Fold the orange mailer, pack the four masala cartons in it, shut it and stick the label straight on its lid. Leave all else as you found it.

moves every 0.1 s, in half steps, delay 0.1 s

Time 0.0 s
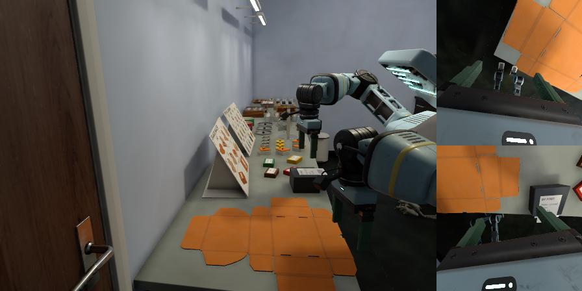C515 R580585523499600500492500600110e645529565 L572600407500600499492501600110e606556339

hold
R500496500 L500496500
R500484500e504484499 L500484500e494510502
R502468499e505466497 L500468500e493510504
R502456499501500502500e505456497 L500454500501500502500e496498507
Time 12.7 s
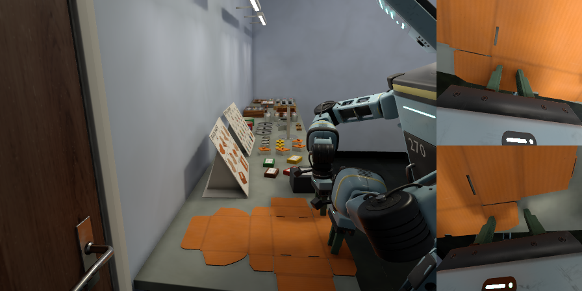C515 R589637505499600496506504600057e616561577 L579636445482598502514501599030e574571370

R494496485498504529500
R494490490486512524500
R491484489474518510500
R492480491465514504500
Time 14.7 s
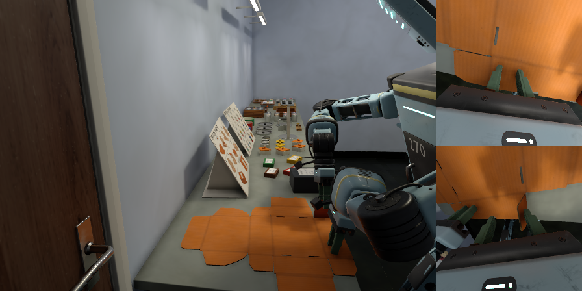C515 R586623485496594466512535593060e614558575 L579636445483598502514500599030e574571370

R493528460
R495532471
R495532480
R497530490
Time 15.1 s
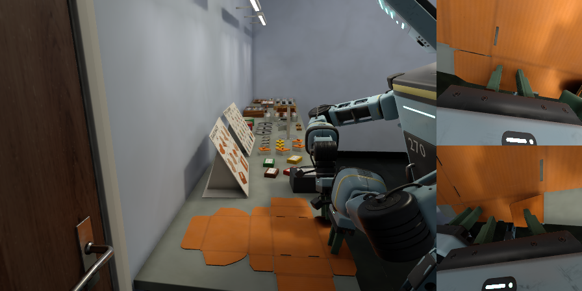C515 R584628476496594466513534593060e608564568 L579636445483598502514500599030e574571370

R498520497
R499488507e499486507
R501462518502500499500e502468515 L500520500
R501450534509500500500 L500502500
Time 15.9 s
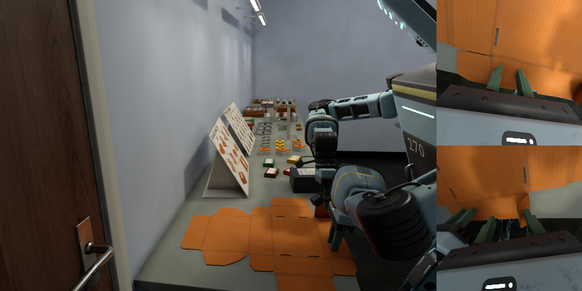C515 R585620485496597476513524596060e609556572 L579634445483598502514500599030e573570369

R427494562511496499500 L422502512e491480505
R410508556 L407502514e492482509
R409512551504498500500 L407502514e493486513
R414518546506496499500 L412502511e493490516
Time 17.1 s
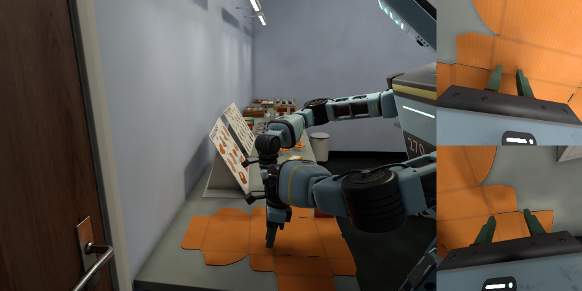C515 R541630513500600492507507599060e600555562 L531634452483599502514500599030e569564381

R490540499 L489534501
R501524497 L502528499
L502522499
hold
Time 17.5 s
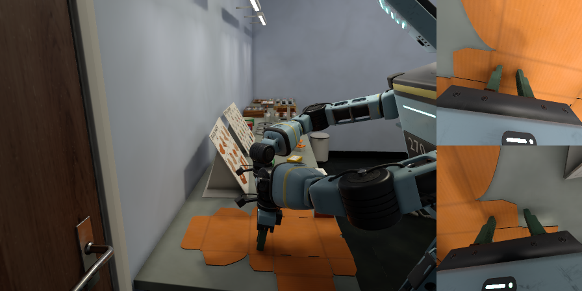C515 R536636513499600494506506600060e598559557 L527636452483598502514500599030e570565385

hold
R499508482e492498491
R496506468498500501500
R496500468497500515500
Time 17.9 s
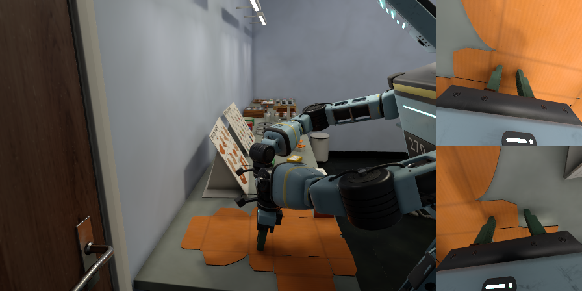C515 R536636513499600496506504600062e597558556 L527636452483598502514500599030e570565385

R497496483497504527500
R496490489487512521500
R494484490475518509500
R494482490465514504500
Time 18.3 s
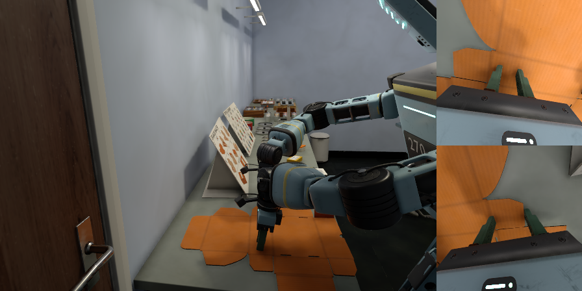C515 R536636510486599494510508599062e600558560 L527636452483599502514501599030e570565385

R496482489461508504500
R498484488459504505500
R499484487459500505500
R498484485461500504500e531516526
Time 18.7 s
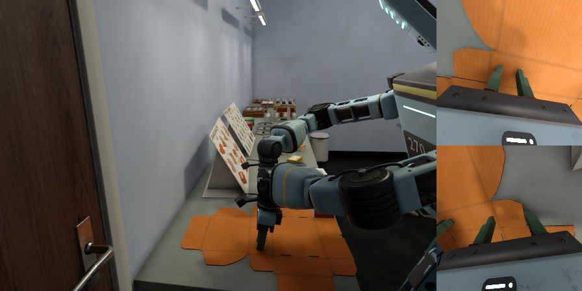C515 R535632510481594471516532593062e607561568 L527636452483599502514501599030e570565385

R497484483465498504500e522512518
R498480480485494502500
R498474476505492497507
R497472467509490492500
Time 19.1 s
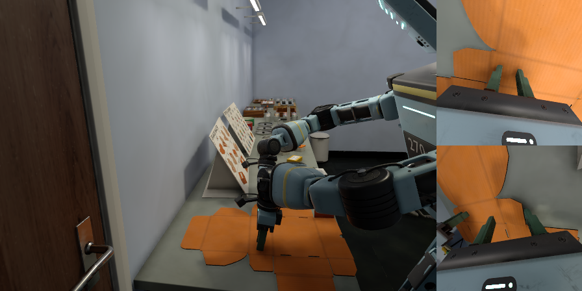C515 R535629511480587454514549586062e611562572 L527636452483599502514501599030e570565384

R495474464507492489500
R494480457509494483500
R491484452511494482500
R491494448509494488500
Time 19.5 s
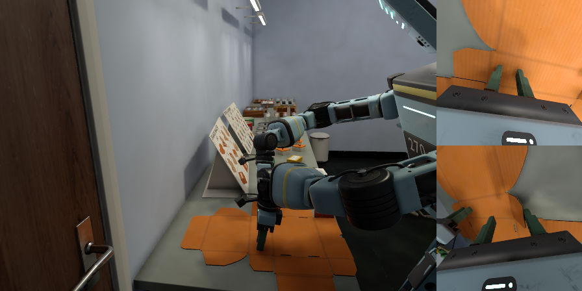C515 R535623503489591460512541590060e604559566 L527636452483598502514500599030e570565385

R491500448509498495500
R492506449506500499500
R492510449
R492520454
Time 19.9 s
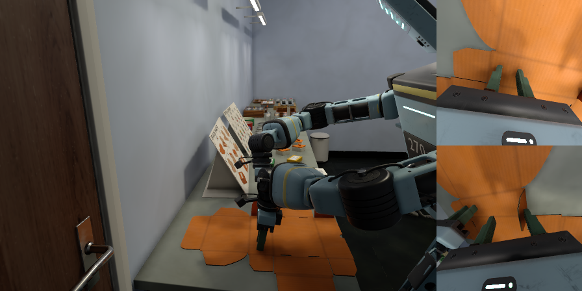C515 R533623492496594466513535593060e597558556 L527636452483598502514500599030e570565385

R493530458e486510467
R494534469
R495532480
R498532488
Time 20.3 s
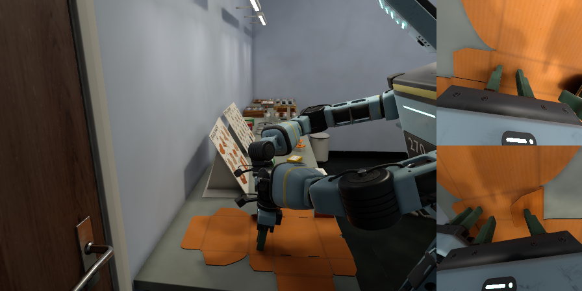C515 R532628484495594466513534593060e594560549 L527636452483599502514500599030e570565385

R498522497
R499490507
R501462518502500499500 L502518499
R500446537508500498500 L502500499
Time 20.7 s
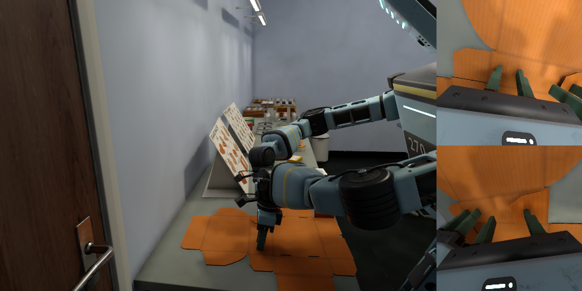C515 R532631482495594466512534593060e593562548 L527636452483598502514500599030e570565385

R502446549517500497500 L502482499
R506446559521500497500e501448522 L503478501
R507448553524500498470 L502486496500500500507
R499466523522500502500 L502492483500500496500
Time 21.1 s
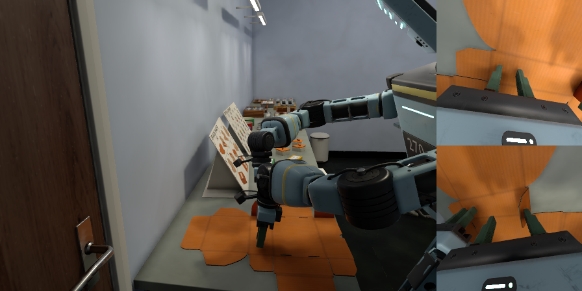C515 R533619492497597476513524596060e594553553 L527633453483599502514500599030e569564384

R489490488518500508500 L498488469501500493514e498486476
R485500469518500511500 L498486460500500491500
R485506469519500512500 L500486456500500491508
R491542480515502510500 L503494443500504488500
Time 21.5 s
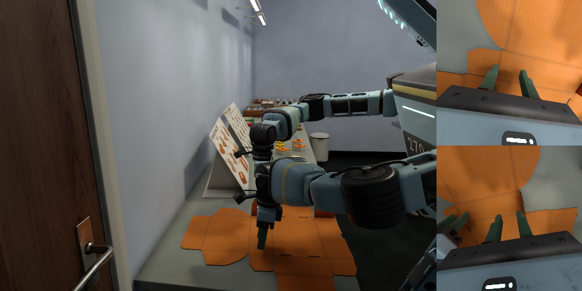C515 R531614492492599491513510599030e591547550 L526630447487599502513500599045e569562379

R496580493509502508500 L500502431504508486507
R501594502508500507500e498540485 L498516432506510485500
R502584508508500509500e501534490 L499528445504508486500
R502566508e503530494 L499538470502504492500
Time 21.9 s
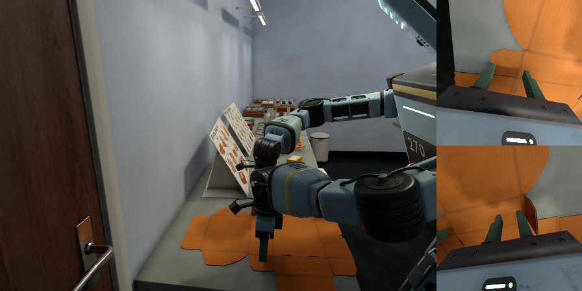C515 R530628490486599500513502599030e590553544 L527631434497600505518496598060e571562368

R502550508 L501540493501502497500
R500530504 L504530502
L499512503
hold
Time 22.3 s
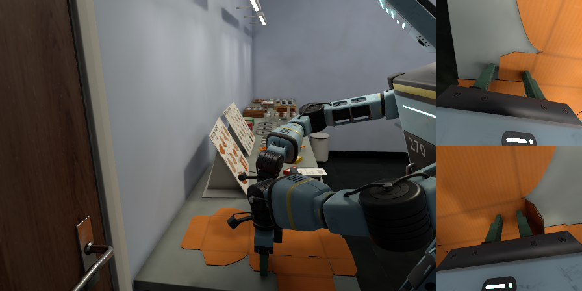C515 R530636491482598502513501599030e590557543 L527637430500600505520495598060e572565368

hold
L497508515
L495504528503500501500
L495498528506500515500
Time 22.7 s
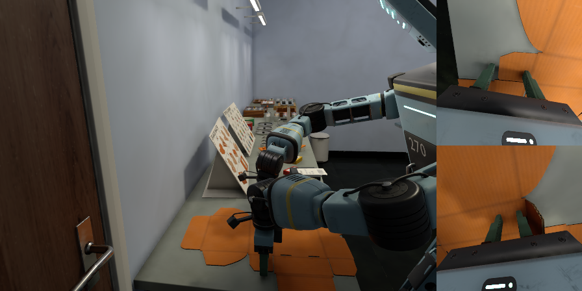C515 R530636491482598502513501599030e590557543 L527637430500600504520496598062e572565369

L494494517511496528500e507494464
L493488513521490520500
L494482515527484503500
L494480515534486495500
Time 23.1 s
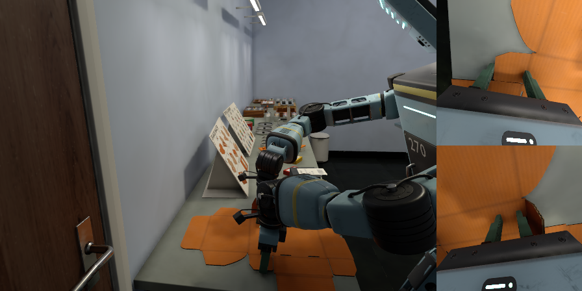C515 R530636491482598502513500599030e590557543 L526636432487599509517493598061e573564364

L495482512538492494500
L496482514541498495500
L498482513543500494500
L497484515541500495500
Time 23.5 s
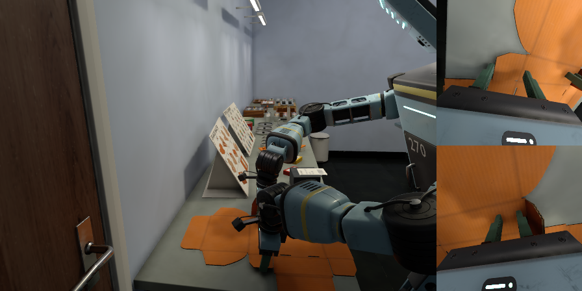C515 R530636491482598502513500599030e590557543 L526632432490594532509469595062e577567355

L498486517535500496500
L499480519513506499500
L502474524494510501500e483480514
L503474530488510495500e475474528
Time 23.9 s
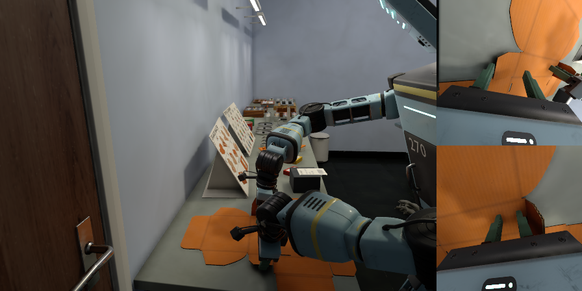C515 R530636491482598502513500599030e590557543 L526629433493587549509451587061e581569350

L504476535490508490500
L503480542488508486500
L505486550485506486500
L505492554486504492500
